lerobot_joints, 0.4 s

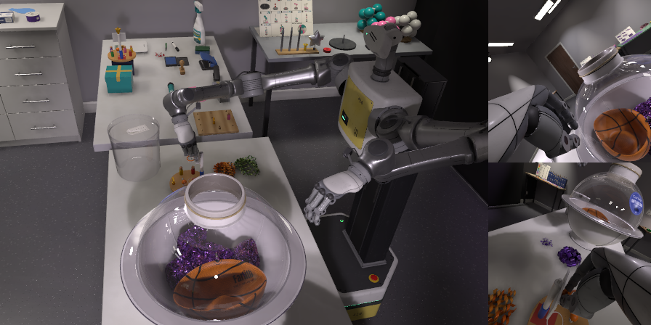R joints 72 26 -42 50 100 -89 -55, 733 -90 135, -21 4 -98, -2 100 4, 0, tips 17 42 134, 17 65 135, 7 48 68, -11 46 61. L joints 52 132 -64 135 38 -34 89, 505 552 397, 39 15 -91, -85 -31 -42, 8, tips 17 -38 134, 25 -62 136, 7 -63 135, -12 -64 131. Torso joints 661. Base. Camera 908 1290 1204, -21 -76 -62, -97 23 5
{"right_j1.pos": 71.5, "right_j2.pos": 26.0, "right_j3.pos": -41.6, "right_j4.pos": 49.7, "right_j5.pos": 100.0, "right_j6.pos": -89.4, "right_j7.pos": -55.0, "right_grip.pos": 0, "right_thumb_x.pos": 17.2, "right_thumb_y.pos": 42.2, "right_thumb_z.pos": 133.6, "right_index_x.pos": 16.9, "right_index_y.pos": 65.1, "right_index_z.pos": 135.3, "right_middle_x.pos": 7.4, "right_middle_y.pos": 48.1, "right_middle_z.pos": 67.8, "right_ring_x.pos": -10.7, "right_ring_y.pos": 46.1, "right_ring_z.pos": 60.6, "left_j1.pos": 52.4, "left_j2.pos": 132.0, "left_j3.pos": -64.3, "left_j4.pos": 134.6, "left_j5.pos": 38.1, "left_j6.pos": -33.5, "left_j7.pos": 89.4, "left_grip.pos": 8, "left_thumb_x.pos": 16.5, "left_thumb_y.pos": -38.5, "left_thumb_z.pos": 134.3, "left_index_x.pos": 24.6, "left_index_y.pos": -62.2, "left_index_z.pos": 135.6, "left_middle_x.pos": 6.6, "left_middle_y.pos": -62.9, "left_middle_z.pos": 135.5, "left_ring_x.pos": -11.6, "left_ring_y.pos": -63.6, "left_ring_z.pos": 131.1, "t1.pos": 661.2, "forward.pos": 0.0, "left.pos": 0.0, "turn_left.pos": 0.0}

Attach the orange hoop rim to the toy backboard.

{"right_j1.pos": 71.3, "right_j2.pos": 25.3, "right_j3.pos": -41.7, "right_j4.pos": 48.2, "right_j5.pos": 99.7, "right_j6.pos": -89.7, "right_j7.pos": -56.9, "right_grip.pos": 0, "right_thumb_x.pos": 26.2, "right_thumb_y.pos": 64.1, "right_thumb_z.pos": 123.7, "right_index_x.pos": 20.8, "right_index_y.pos": 41.1, "right_index_z.pos": 125.6, "right_middle_x.pos": 7.3, "right_middle_y.pos": 47.6, "right_middle_z.pos": 68.3, "right_ring_x.pos": -10.6, "right_ring_y.pos": 45.3, "right_ring_z.pos": 61.0, "left_j1.pos": 52.4, "left_j2.pos": 132.0, "left_j3.pos": -64.3, "left_j4.pos": 134.6, "left_j5.pos": 38.1, "left_j6.pos": -33.5, "left_j7.pos": 89.4, "left_grip.pos": 8, "left_thumb_x.pos": 16.5, "left_thumb_y.pos": -38.4, "left_thumb_z.pos": 134.3, "left_index_x.pos": 25.0, "left_index_y.pos": -63.0, "left_index_z.pos": 135.6, "left_middle_x.pos": 6.6, "left_middle_y.pos": -62.8, "left_middle_z.pos": 135.2, "left_ring_x.pos": -11.6, "left_ring_y.pos": -63.5, "left_ring_z.pos": 131.1, "t1.pos": 661.2, "forward.pos": 0.0, "left.pos": 0.0, "turn_left.pos": 0.0}
